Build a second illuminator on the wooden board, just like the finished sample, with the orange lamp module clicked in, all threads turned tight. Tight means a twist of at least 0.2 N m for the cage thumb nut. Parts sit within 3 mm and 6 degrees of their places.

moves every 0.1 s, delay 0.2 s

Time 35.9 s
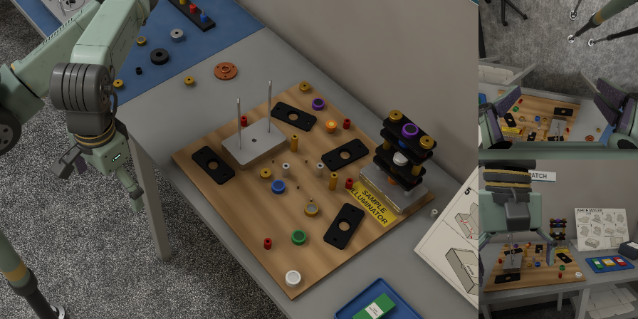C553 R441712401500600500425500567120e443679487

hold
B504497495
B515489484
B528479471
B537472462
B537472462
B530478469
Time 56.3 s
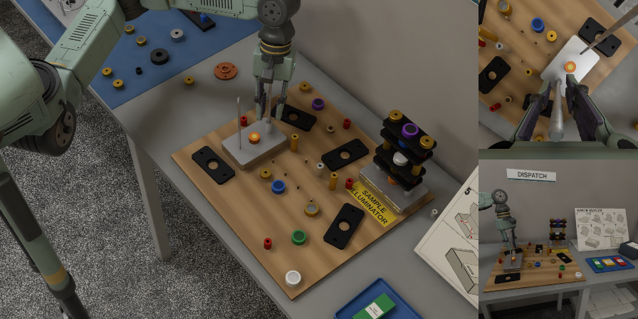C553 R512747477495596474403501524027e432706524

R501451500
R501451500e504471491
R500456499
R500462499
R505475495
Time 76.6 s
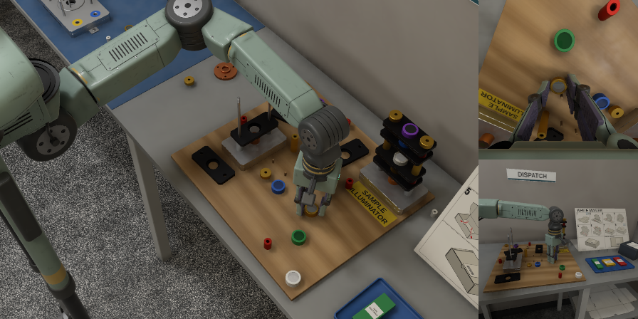C553 R533766425500600500405500532029e472698492

hold
hold
hold
R500491500
R499480501
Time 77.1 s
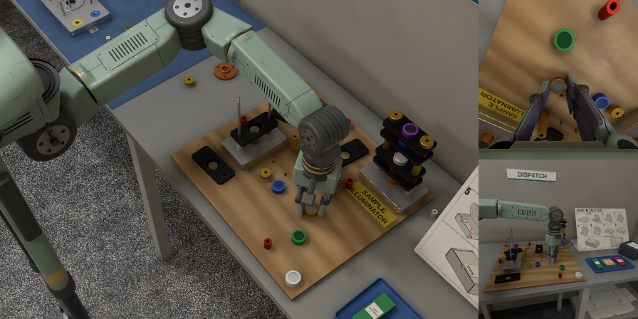C553 R533766425500600500405500532028e472698492

R497463504
R494452509
R490447515
R486449521
R482454527
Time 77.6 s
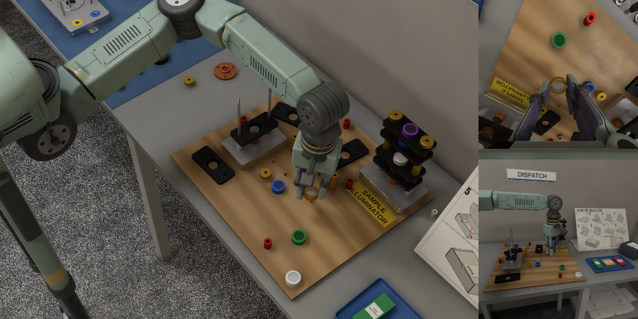C553 R532750428500600500405500532028e470691493

R479457532
R476461536500501500500
R475466538
R473471542
R472476543
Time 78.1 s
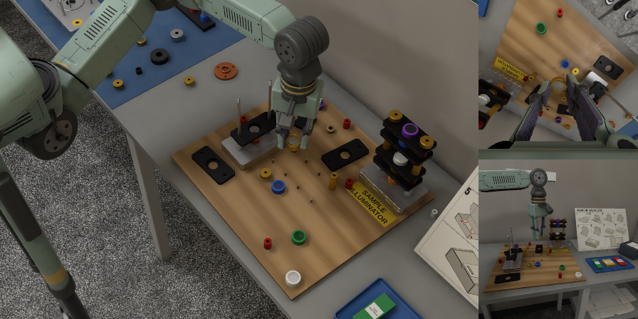C553 R521727443501600500405501533028e456680502

R471481544
R471485544
R477491535e468499515
R484496525
R492499512
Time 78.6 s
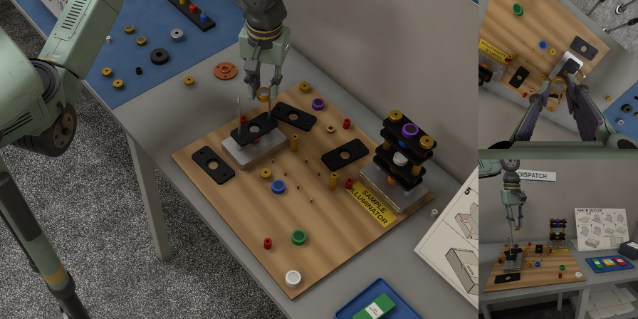C553 R507716465501600500405501533028e436678514

hold
hold
hold
R500510500
R500521500
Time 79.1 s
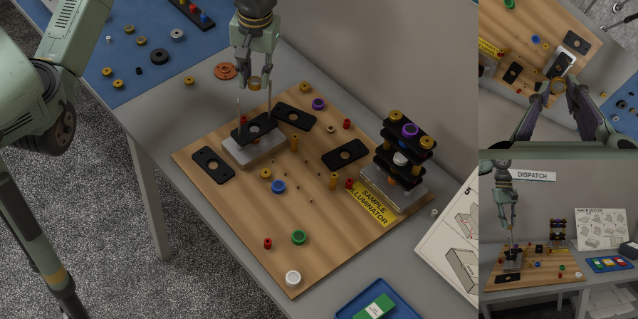C553 R504716469501600500405501533028e430678517

R500536501
R501546501
R500552500500500500500
R500553500
R500543500
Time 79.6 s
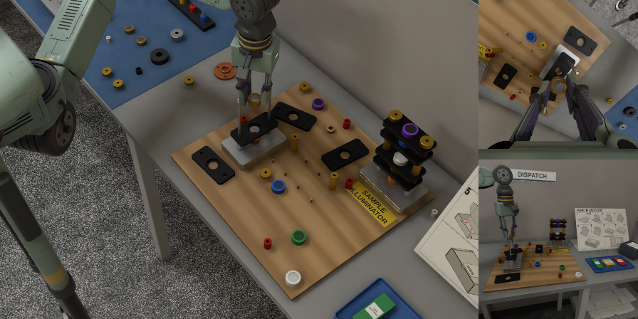C553 R504732469500600500405500532028e430684519

R500533500
R500521500
R500513500
hold
R500502500
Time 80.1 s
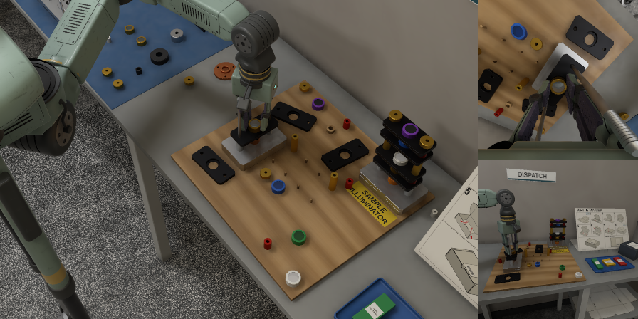C553 R504750469500600500405500533028e430693522

hold
hold
R500501500500500500513
hold
R500500500
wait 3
R500500500
hold
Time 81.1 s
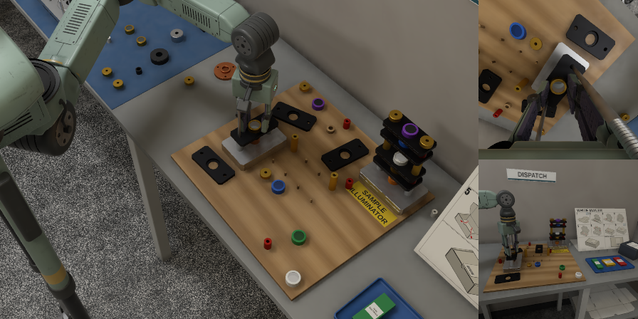C553 R504750469500600500405500533036e430694522

hold
R500491500
R500481500
R500470500499499501500
R500462500497498501488
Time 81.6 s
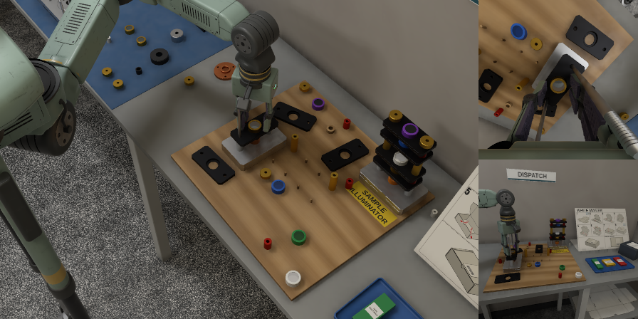C553 R504748469500600500405500533041e430693522

R500455502496497501500
R499451504496497502500
R497448507495496502500
R497449510494496502500
R496463515494496502500
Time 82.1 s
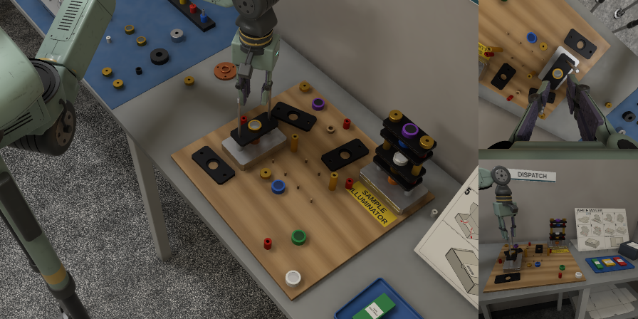C553 R504726470498600494404500529029e429686520

R495481519495497502500
R494505523495497501500
R493523526495496501500
R493539525495496502500
R494550522494496502500e482531514
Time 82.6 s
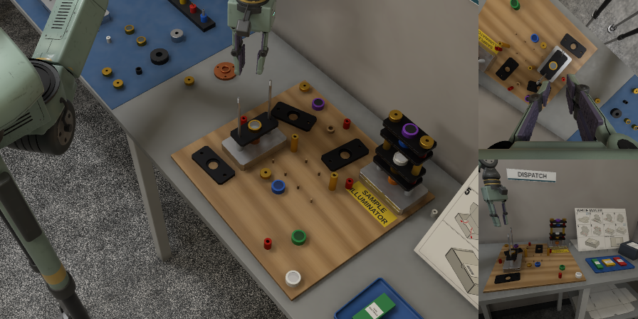C553 R501716479497599484403501523029e425683521

R496555517495496501500
R497555512496497500500
R498556507497498500500
R499554502
R500542500
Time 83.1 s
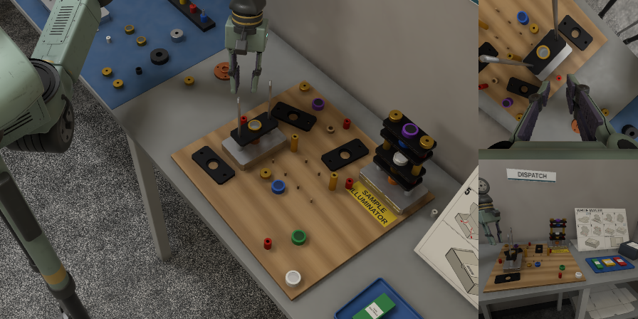C553 R498742489496597475401500516029e416699527

R500528500
R500514501
hold
hold
hold
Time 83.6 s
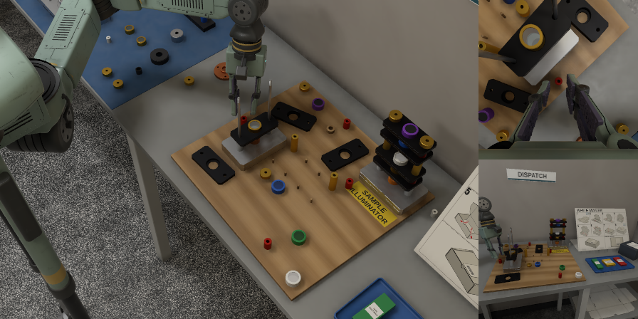C553 R498759489496597474401500516029e414710529

hold
R500507500
R500514500
R500518500
R500516499500500500471
R500511499
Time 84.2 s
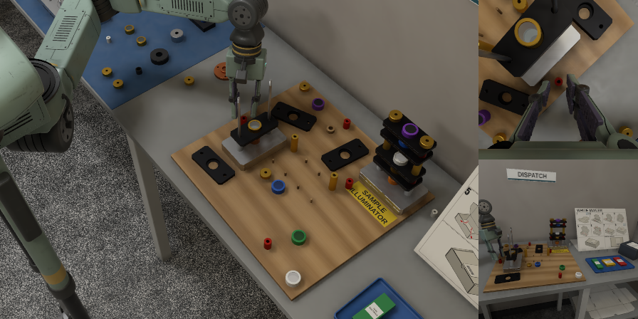C553 R498762489496597475401500516029e414711529

R500505500
hold
hold
hold
hold
